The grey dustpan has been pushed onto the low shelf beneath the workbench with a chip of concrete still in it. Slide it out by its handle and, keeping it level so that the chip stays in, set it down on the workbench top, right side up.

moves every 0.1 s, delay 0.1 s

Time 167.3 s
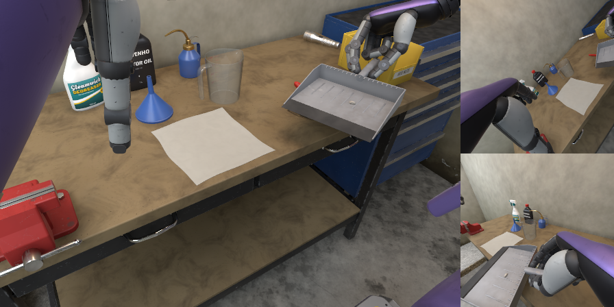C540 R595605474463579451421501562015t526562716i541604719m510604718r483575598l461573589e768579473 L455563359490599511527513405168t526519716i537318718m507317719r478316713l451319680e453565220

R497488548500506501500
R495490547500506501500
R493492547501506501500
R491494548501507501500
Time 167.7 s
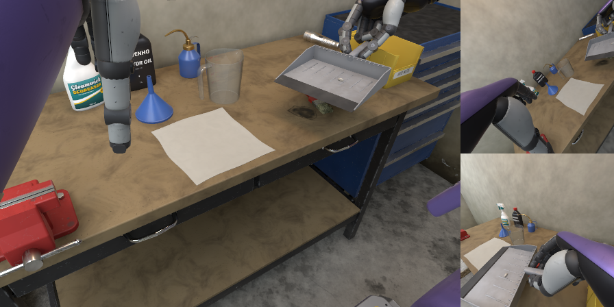C540 R592601497460578452425502567015t526562716i541604719m510604718r483575598l461573589e762578476 L455563359490599511527513405168t526519716i537318718m507317719r478316713l451319680e453565220

R489496547501507501500e471500511
R488498547502507501500
R486499546502508501500
R484502545502508501500
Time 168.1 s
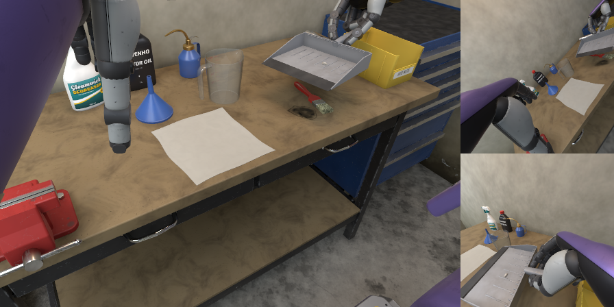C540 R586600518457578455431503572015t526562716i541604719m510604718r483575598l461573589e752577480 L455563359490599511527513405168t526519716i537318718m507317719r478316713l451319680e453565220

R482505545502508501500
R480507543502508501500 L501500497
R479509542502508501500e462503507
R478512541502509502500
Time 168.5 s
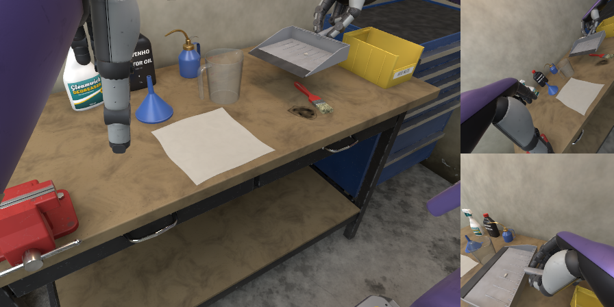C540 R578603536455578457435504576015t526562716i541604719m510604718r483575598l461573589e741578483 L455563359490599511527513405168t526519716i537318718m507317719r478316713l451319680e453565220

R477514540503509502500
R477519537503509501500
R476521535503509501500
R477523531503508501500
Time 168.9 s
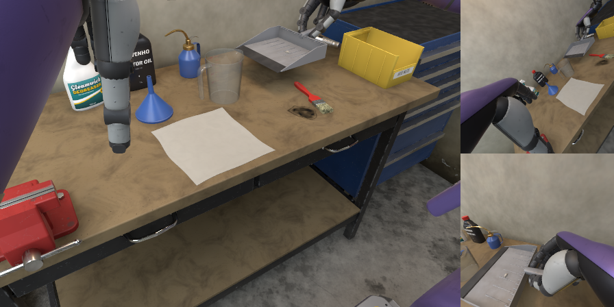C540 R566612557451578461443504582015t526562716i541604719m510604718r483575598l461573589e721578485 L455563359490599511527513405168t526519716i537318718m507317719r478316713l451319680e453565220

R480525525503507501500e463507497
R486526517503507501500
R491524511504506502500
R495519504
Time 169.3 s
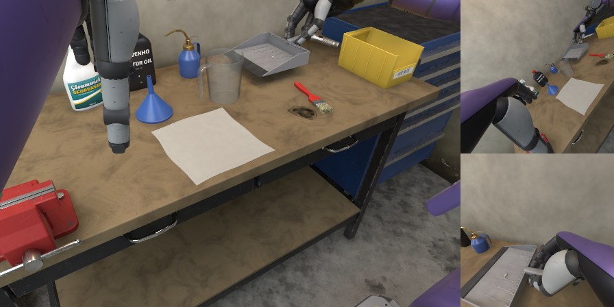C540 R559623566449578465447504585015t526562716i541604719m510604718r483575598l461573589e711580484 L455563359490599511527513405168t526519716i537318718m507317719r478316713l451319680e453565220

R498515500
R500509499502503500500
R501507498502502499500
R500505497502501499500
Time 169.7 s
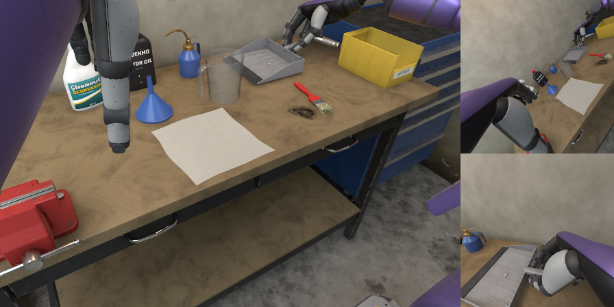C540 R559629567449580468449502586015t526562716i541604719m510604718r483575598l461573589e711583484 L455563359490599510527513405168t526519716i537318718m507317719r478316713l451319680e453564220

R500505497501500499500
R501503499
hold
hold
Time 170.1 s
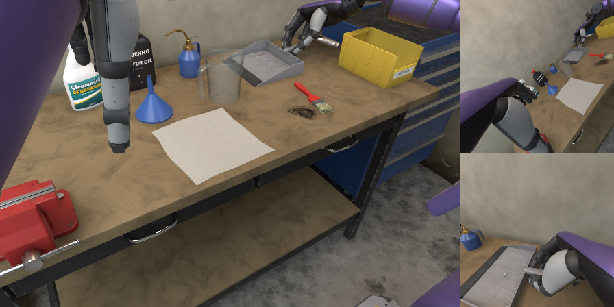C540 R558631567449580469449501586015t526562716i541604718m510604718r483575598l461573589e711584484 L455563359490599511527513405168t526519716i537318718m507317719r478316713l451319680e453565220

R501499498
R501500498501500499500t501521493i499489496m500493497
Rt500507498i500496499m500497499
Rt500499500i500501500m500501500
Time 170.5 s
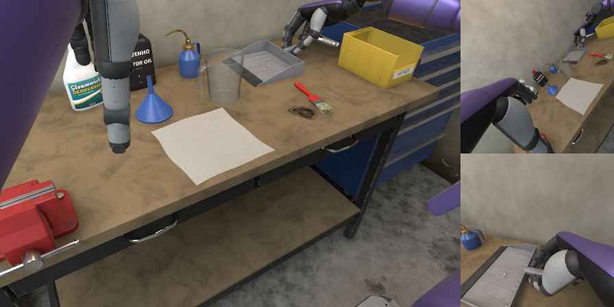C540 R559631567450581470449501586016t526562716i542605719m510605718r483575598l461573589e711583484 L455563359490599510527513405168t526519716i537318718m507317719r478316713l451319680e453565220

Rt500498500i499502500m500502500
Rt500497500i499503500m500503500
Rt500496500i500504500m500504500
Rt500488501i500511501m500510501r500497507l501497506
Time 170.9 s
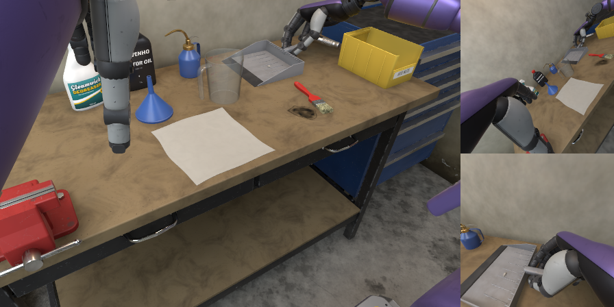C540 R559631567450581470449501586022t526559716i541608719m510607718r483575598l461573589e711583484 L455563359490599510527513405168t526519716i537318718m507317719r478316713l451319680e453565220

Rt500489501i501509501r500498506l501498505
Rt500491501m501507500r500497512l501497510
Rm501503500r500498510l501499506
Rr500498511l500500505
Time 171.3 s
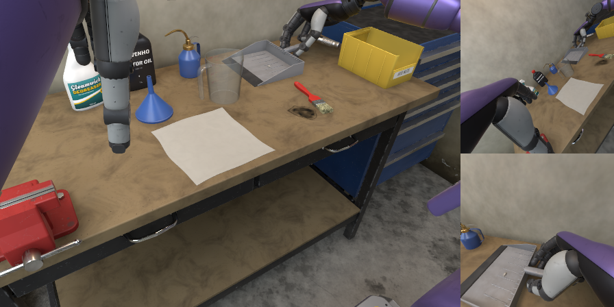C540 R559631567450581470449501586044t526547717i542617720m511617719r483571608l462569598e711583484 L455563359490599511527513405168t526519716i537318718m507317719r478316713l451319680e453565220

Rr499500508l501500503
R500498499r499500507l501500503
R503490500
R506480501i500501500r500500503l501499502
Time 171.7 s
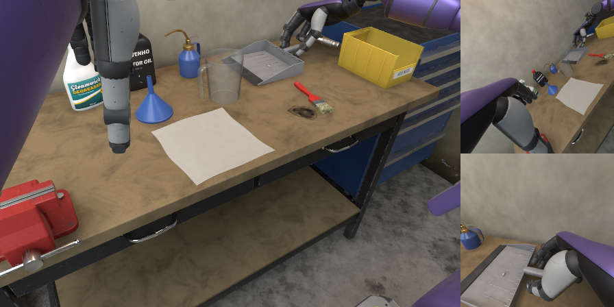C540 R559630567450581470449501586045t526546717i542617720m511618719r482570619l462570603e711583484 L455563359490599510527513405168t526519716i537318718m507317719r478316713l451319680e453565220

R509468502r500500501e489485504
R511460501r500500497
R512455499
R514455496r500500496
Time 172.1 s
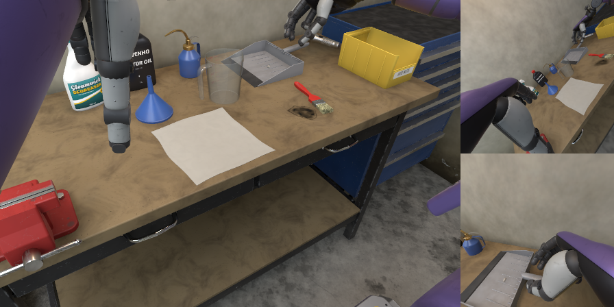C540 R563614568450581471450500587046t526546717i542618720m511618719r482570618l463569604e716576486 L455563359490599510527513405168t526519716i537318718m507317719r478316713l451319680e453564220

R515456490
R517460484e503485503
R517466479e506488502
R517473478e505492501
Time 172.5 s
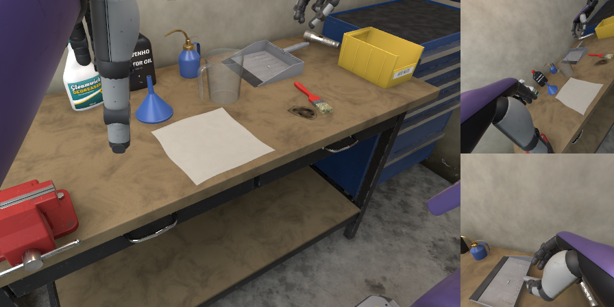C540 R570597562449581472451499587046t526546717i542618720m511618719r482570616l463569604e726570487 L455563359490599510527512404168t526519716i537318718m507317719r478316713l451319680e453564220

R513483481
R509490487
R504496493
R501499497
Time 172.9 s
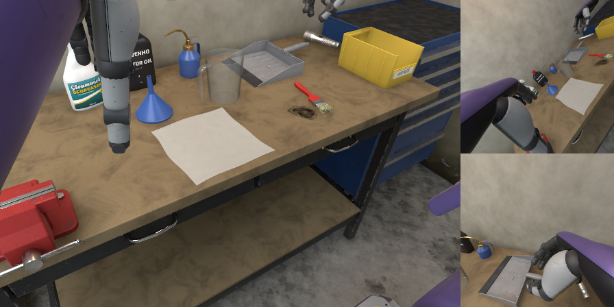C540 R574592556449581472450500587046t526546717i542618720m511618719r482570616l463569604e732569486 L455563359490599510527513405168t526519716i537318718m507317719r478316713l451319680e453565220

hold
hold
hold
R501498498
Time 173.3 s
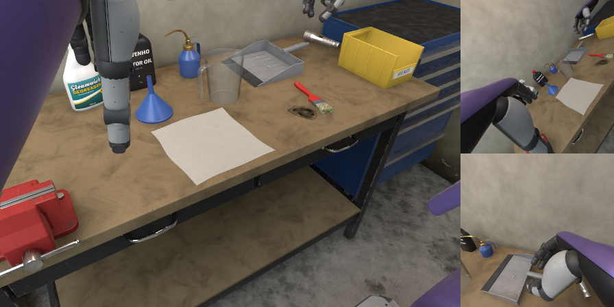C540 R574593556450581470449501586046t526546717i542618720m511618719r482570616l463569604e731569486 L455563359490599511527513405168t526519716i537318718m507317719r478316713l451319680e453565220

R501498498
R501497498
hold
hold
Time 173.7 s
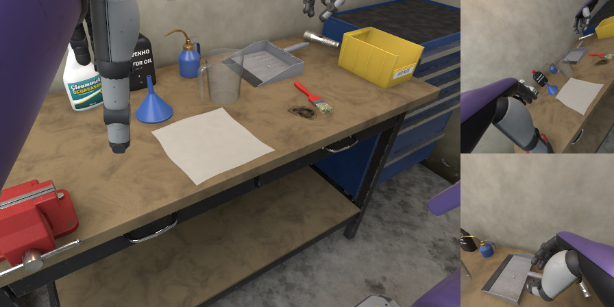C540 R574592556450581470449501586046t526546717i542618720m511618719r482570616l463569604e731569487 L455563359490599510527513405168t526519716i537318718m507317719r478316713l451319680e453565220

hold
hold
hold
hold
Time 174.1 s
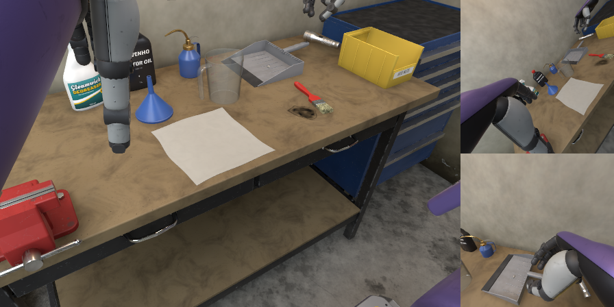C540 R574592556450581470449501586046t526546717i542618720m511618719r482570616l463569604e731569487 L455563359490599510527513405168t526519716i537318718m507317719r478316713l451319680e453565220

hold
hold
hold
hold
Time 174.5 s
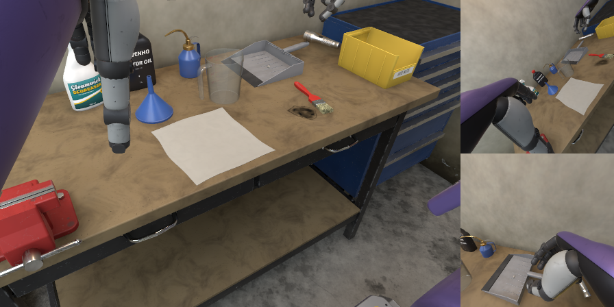C540 R574592556450581470449501586046t526546717i542618720m511618719r482570616l463569604e731569487 L455563359490599510527513405168t526519716i537318718m507317719r478316713l451319680e453565220

hold
hold
hold
hold
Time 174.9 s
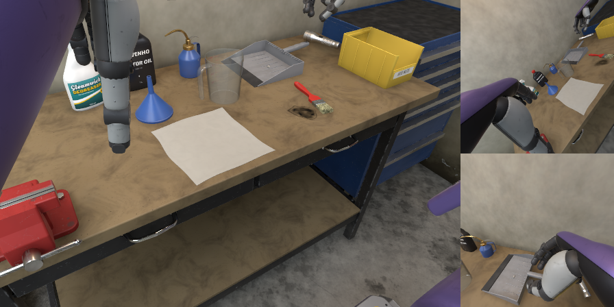C540 R574592556450581470449501586046t526546717i542618720m511618719r482570616l463569604e731569487 L455563359490599510527513405168t526519716i537318718m507317719r478316713l451319680e453565220

hold
hold
hold
hold
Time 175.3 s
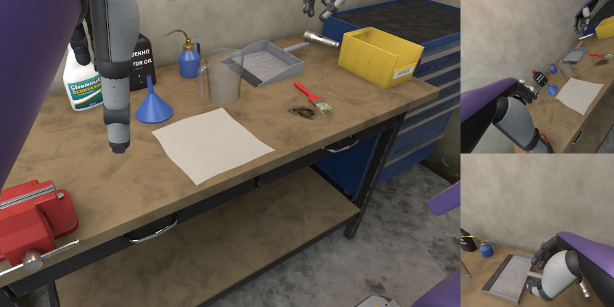C540 R574592556450581470449501586046t526546717i542618720m511618719r482570616l463569604e731569487 L455563359490599510527513405168t526519716i537318718m507317719r478316713l451319680e453565220

done
